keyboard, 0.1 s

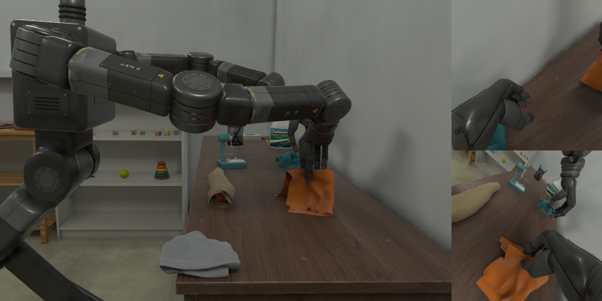R 212 230 911, 0 100 1, -2 -1 100, 0, tips 14 38 123, 21 52 126, 4 52 125, -12 47 122, -27 49 109. L 244 204 1142, -1 100 -5, -100 0 7, 18, tips 15 -30 124, 21 -64 125, 4 -64 125, -12 -64 121, -28 -65 109. Base. Camera 1108, 0 18 98, 100 -1 0

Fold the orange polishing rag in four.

R> r6
